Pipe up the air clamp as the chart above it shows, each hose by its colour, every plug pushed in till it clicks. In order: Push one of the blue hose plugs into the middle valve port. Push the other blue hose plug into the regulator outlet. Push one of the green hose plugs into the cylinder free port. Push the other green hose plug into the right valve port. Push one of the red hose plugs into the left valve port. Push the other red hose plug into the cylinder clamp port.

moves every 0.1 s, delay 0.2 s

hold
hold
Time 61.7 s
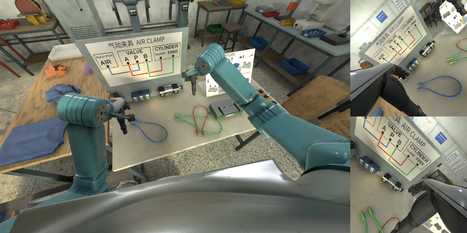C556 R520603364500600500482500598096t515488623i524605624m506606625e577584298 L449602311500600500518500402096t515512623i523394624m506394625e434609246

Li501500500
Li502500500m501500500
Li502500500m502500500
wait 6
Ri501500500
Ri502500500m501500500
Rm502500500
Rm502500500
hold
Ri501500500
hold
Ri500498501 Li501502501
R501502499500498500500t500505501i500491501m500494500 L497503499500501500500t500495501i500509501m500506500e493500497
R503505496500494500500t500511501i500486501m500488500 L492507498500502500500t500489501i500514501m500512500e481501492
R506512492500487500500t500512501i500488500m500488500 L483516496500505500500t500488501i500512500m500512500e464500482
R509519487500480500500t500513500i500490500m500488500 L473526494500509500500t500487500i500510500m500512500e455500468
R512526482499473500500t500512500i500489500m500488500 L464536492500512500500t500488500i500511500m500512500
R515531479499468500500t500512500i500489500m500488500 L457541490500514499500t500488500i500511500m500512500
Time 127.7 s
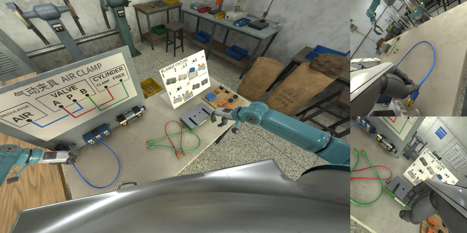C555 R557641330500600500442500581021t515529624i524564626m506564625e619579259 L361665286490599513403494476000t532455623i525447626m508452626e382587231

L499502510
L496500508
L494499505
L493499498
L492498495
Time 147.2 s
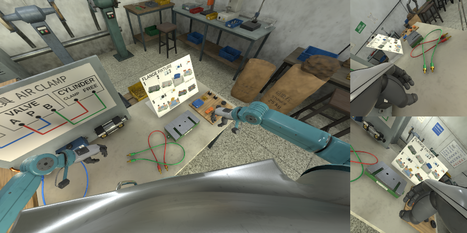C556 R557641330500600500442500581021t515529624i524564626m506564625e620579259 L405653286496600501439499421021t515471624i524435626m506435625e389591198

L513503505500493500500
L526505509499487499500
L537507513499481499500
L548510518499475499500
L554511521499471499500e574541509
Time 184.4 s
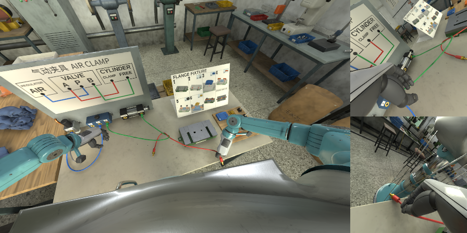C556 R566670298502600502449503414000t514540625i523544624m506551625e611580277 L410641302500600500475500403021t515471624i523436625m507435625e371569218

R532500510
R532499510
R531499510
R529499510500499500500
R524499508
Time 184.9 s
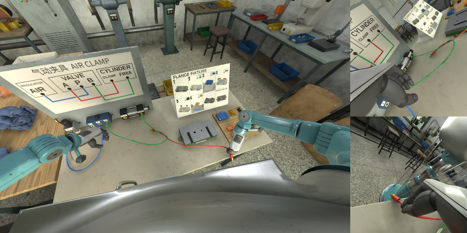C556 R583670303501600502450502414000t514540625i523544624m506551625e613577277 L410641302500600500475500403021t515471624i523436625m507435625e371569217

R517499506
R509499503
hold
R501500500
hold
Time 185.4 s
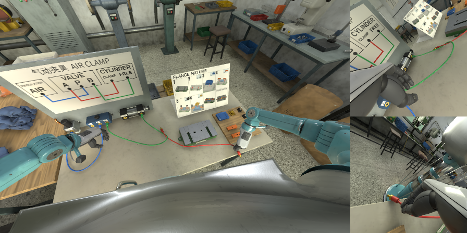C556 R590669306501600502450502413000t514540625i523544624m506551625e614576277 L410641302500600500475500403021t515471624i523436625m507435625e371569217

hold
hold
hold
hold
hold
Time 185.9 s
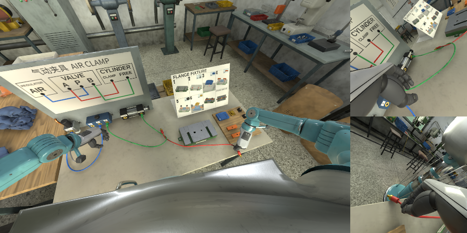C556 R590669306501600502450503413000t514540625i523544624m506551625e614576277 L410641302500600500475500403021t515471624i523436625m507435625e371569218

hold
hold
hold
hold
hold
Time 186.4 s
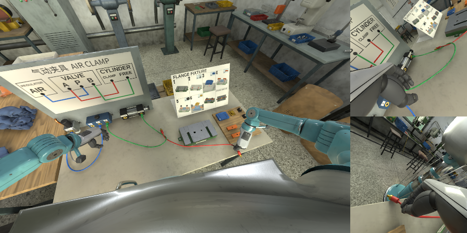C556 R590669306501600502450503413000t514540625i523544624m506551625e614576277 L410641302500600500475500403021t515471624i523436625m507435625e371569218

hold
hold
hold
hold
hold
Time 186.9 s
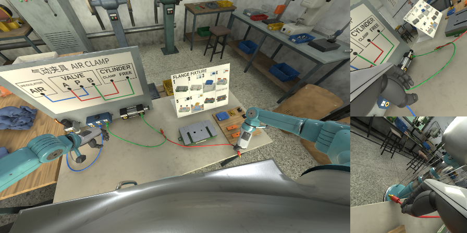C556 R590669306501600502450503413000t514540625i523544624m506551625e614576277 L410641302500600500475500403021t515471624i523436625m507435625e371569218

hold
hold
hold
R505500498
R511500495
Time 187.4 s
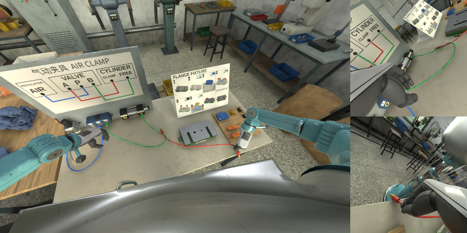C556 R590669306501600502450503413000t514540625i523545624m506551625e614576277 L410641302500600500475500403021t515471624i523436625m507435625e371569218

R517500492
R520499491
R523499490
R523499490
R522499490
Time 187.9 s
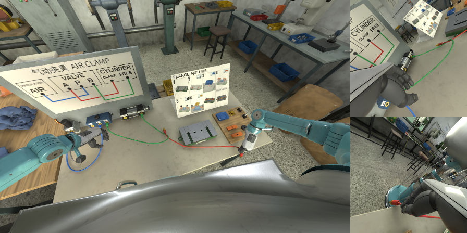C556 R599669302501600502450503413000t514540625i523545624m506551625e617574274 L410641302500600500475500403021t515471624i523436625m507435625e371569218

R522499490
R522499490
R521499490
R521499490
R521500490
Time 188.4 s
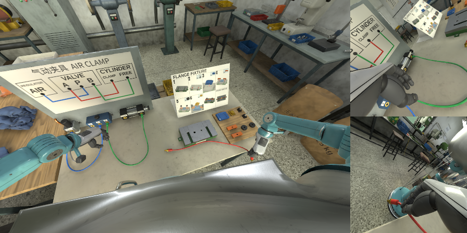C556 R610669297501600502450503413000t514540625i523545624m506551625e621570270 L410641302500600500475500403021t515471624i523436625m507435625e371569217

R521500490e505493498
R522499490
R522499491
R521499490
R517499491
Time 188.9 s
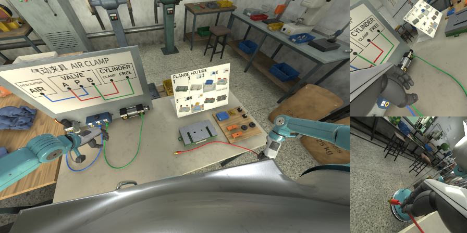C556 R622668291501600502450503413000t514540625i523545624m506551625e623567268 L410640302500600500475500403021t515471624i523436625m507435625e371569217

R514499493
R508500497
hold
hold
hold
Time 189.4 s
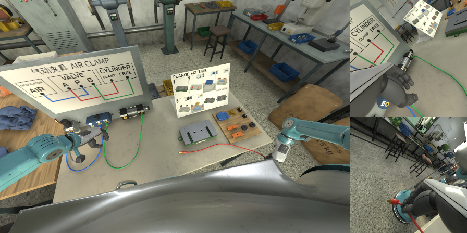C556 R628668289501600502450503413000t514540625i523545624m506551625e624567267 L410640302500600500475500403021t515471624i523436625m507435625e371569217

hold
hold
hold
hold
hold
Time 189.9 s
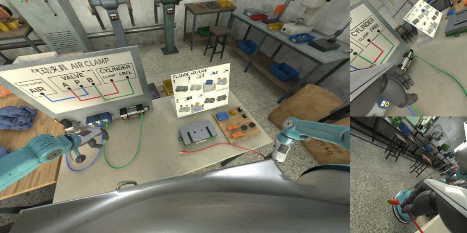C556 R628668289501600502450503413000t514540625i523545624m506551625e624567267 L410640302500600500475500403021t515471624i523436625m507435625e371569217

hold
hold
hold
hold
hold
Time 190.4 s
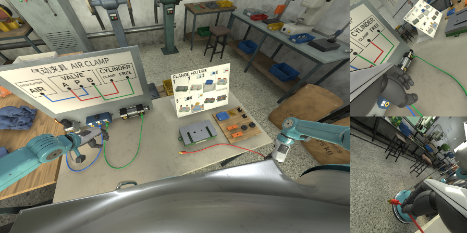C556 R628668289501600502450503413000t514540625i523545624m506551625e624567267 L410640302500600500475500403021t515471624i523436625m507435625e371569217

hold
hold
hold
hold
R495498500500502500500
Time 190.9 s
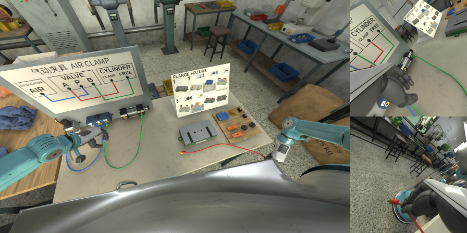C556 R628668289501600502450503413000t514540625i523545624m506551625e624567267 L410640302500600500475500403021t515471624i523436625m507435625e371569217

R488497500500504500500
R477494500500508500500
R467492500500511500500
R460491500500514500500
R458490500500515501500
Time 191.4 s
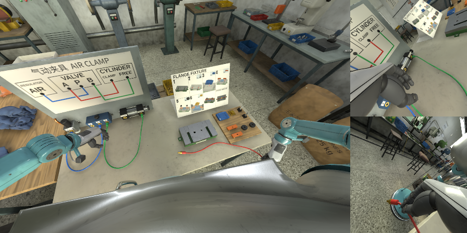C556 R619666289502600502442503419000t514540625i523545624m506551625e626563265 L410640302500600500475500403021t515471624i523436625m507435625e371569217

R458490501500515501500
R457491502500516501500
R457492504500517500500
R457494506500518500500
R457495508500518501500
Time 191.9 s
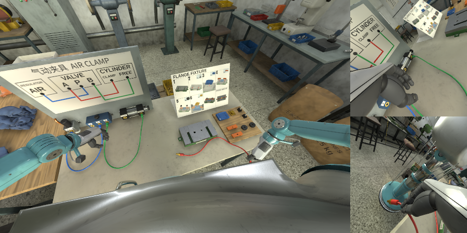C556 R596661289503600502421503439000t514540625i523545624m506552625e628559263 L410640302500600500475500403021t515471624i523436625m507435625e371569217

R457496509500519501500
R457496510500520501500
R458497510500520501500
R461497510500519501500
R464497509500517500500e495506507
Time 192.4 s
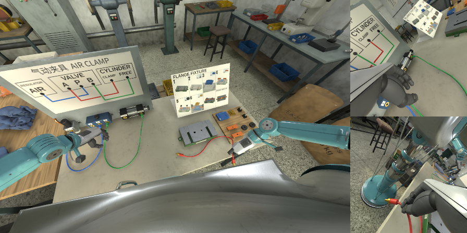C556 R574659294503600501405503470000t514540625i523545624m506552625e627562264 L410640302500600500475500403021t515471624i523436625m507435625e371569217

R473497506500512500500
R483498504500508501500
R493500501
R498500500
hold
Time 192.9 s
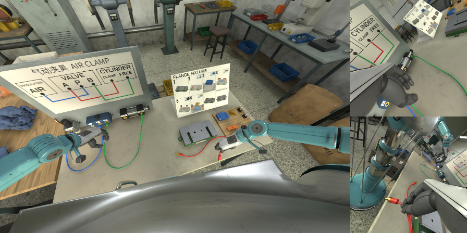C556 R562658297502600500401502489000t514540625i523545624m506552625e625564266 L410641302500600500475500403021t515471624i523436625m507435625e371569217

hold
hold
hold
hold
hold
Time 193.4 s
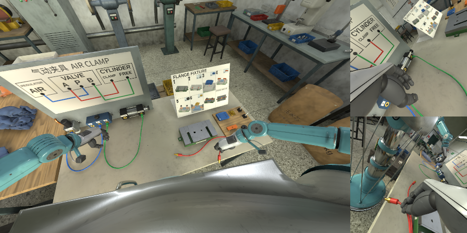C556 R562658297502600500401502489000t514540625i523545624m506552625e625564266 L410641302500600500475500403021t515471624i523436625m507435625e371569217

hold
hold
hold
hold
hold
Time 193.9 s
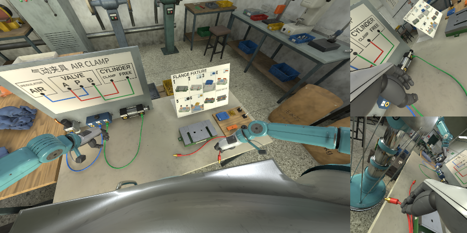C556 R562658297502600500401502489000t514540625i523545624m506552625e625564266 L410641302500600500475500403021t515471624i523436625m507435625e371569217

hold
hold
hold
B500501499
B499508494
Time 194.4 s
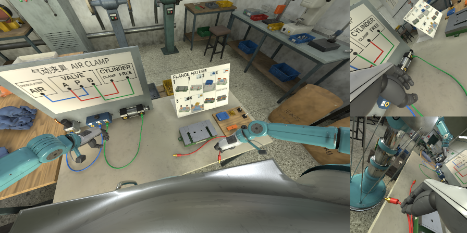C556 R562658297502600500401502489000t514540625i523545624m506552625e625564266 L410641302500600500475500403021t515471624i523436625m507435625e371569217

B497520485
B496533475
B495545467
B495554460
B494560456
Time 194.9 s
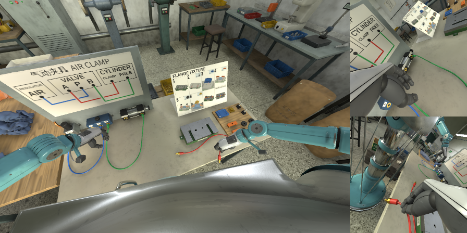C556 R561658297502600500401502489000t514540625i523545624m506552625e625564266 L409641302500600500475500403021t515471624i523436625m507435625e370569218

B494561455
B494558456
B495552460
B496543467
B497532476
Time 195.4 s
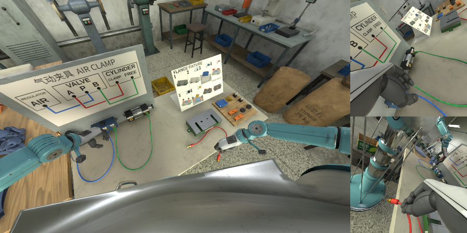C555 R562658297502600500401502489000t514540625i523545624m506552625e626564267 L410641302500600500475500403021t515471624i523436625m507435625e372569218

B498519486
R502500501500500500500
hold
R502501501
hold
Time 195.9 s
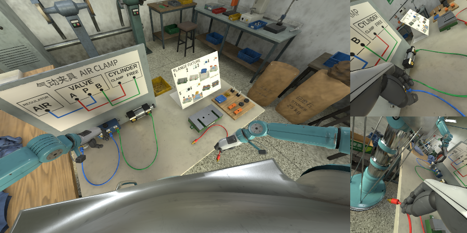C556 R562658297502600500401502489000t514540625i523545624m506552625e625564266 L410641302500600500475500403021t515471624i523436625m507435625e371569218

hold
hold
hold
hold
hold
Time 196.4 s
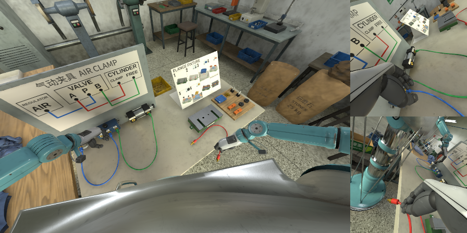C556 R562658297502600500401502489000t514540625i523545624m506552625e625564266 L410641302500600500475500403021t515471624i523436625m507435625e371569217

hold
hold
hold
hold
hold
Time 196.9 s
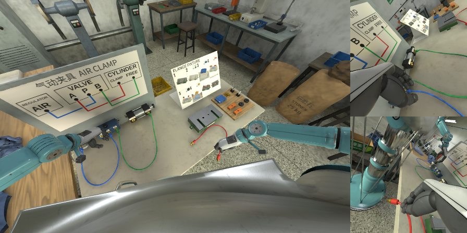C556 R562658297502600500401502489000t514540625i523545624m506552625e625564266 L410641302500600500475500403021t515471624i523436625m507435625e371569217

hold
hold
hold
hold
hold
